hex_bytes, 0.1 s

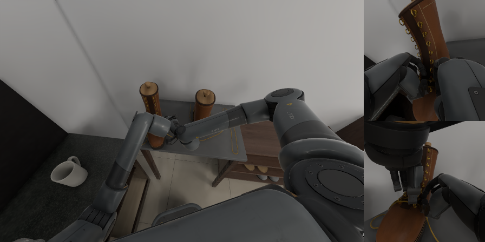R -116 539 424, -66 68 30, -11 -49 86, 0, tips 17 39 108, 24 51 110, 6 45 65, -13 42 58. L -151 532 411, -1 97 24, 73 17 -66, 0, tips 17 -34 108, 25 -59 109, 6 -43 75, -13 -41 67. Base. Camera 632, 0 76 65, 100 0 0

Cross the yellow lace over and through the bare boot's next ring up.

7FC8057F0800800800FFF8008008008008008008008008008008008007F97FD7C9800800800FDE7FF80C800800800800800800800800800800800800800
